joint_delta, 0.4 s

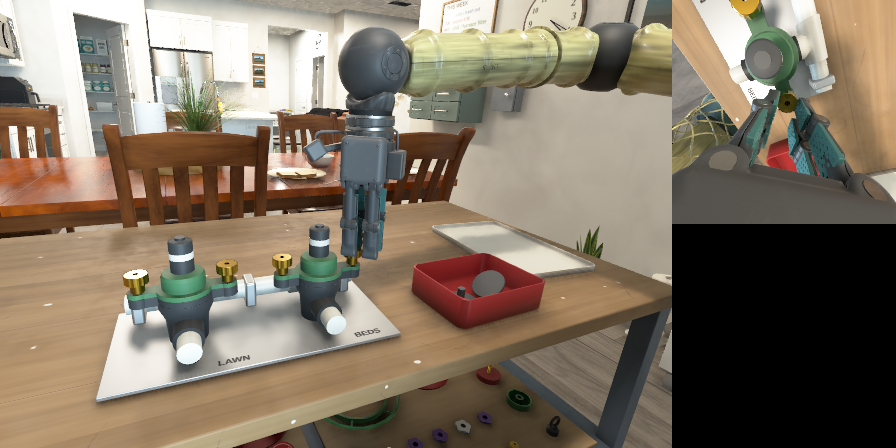R joints 100 20 83 109 98 84 48, 616 109 918, 0 0 -100, 64 -76 0, 23. Torso joints 567. Camera 221 424 1105, 79 -53 -31, -55 -83 4

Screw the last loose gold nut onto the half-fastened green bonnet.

R516485481496511481969496
